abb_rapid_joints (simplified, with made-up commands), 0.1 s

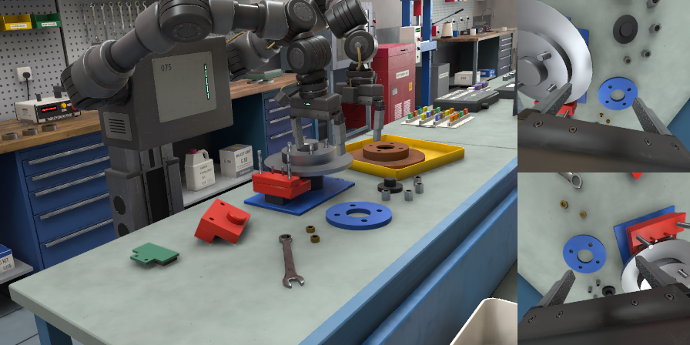R joints 115 0 -112 77 -66 31 86, 566 -1 173, 0 12 -99, -100 9 1, 110. L joints 117 17 -116 85 -68 30 64, 579 139 174, -2 -12 -99, 100 -9 -1, 110. Torso joints 711. Base. Camera 1210 -950 459, -63 72 -29, 76 64 -7
T_ROB_R: MoveAbsJ [115.3,0.1,-112.0,77.4,-66.2,30.7,85.8], v10, fine, tool0;
T_ROB_R: g_MoveTo 109.6;
T_ROB_L: MoveAbsJ [116.6,16.6,-115.6,85.2,-68.0,30.4,64.3], v10, fine, tool0;
T_ROB_L: g_MoveTo 109.6;
Set_torso [710.7];
Set_base [0.0,0.0,0.0];

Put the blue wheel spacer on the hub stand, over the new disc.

T_ROB_R: MoveAbsJ [113.4,-0.9,-115.9,70.0,-65.5,32.7,79.7], v300, fine, tool0;
T_ROB_L: MoveAbsJ [114.1,11.3,-118.1,74.7,-67.3,32.6,59.6], v500, fine, tool0;
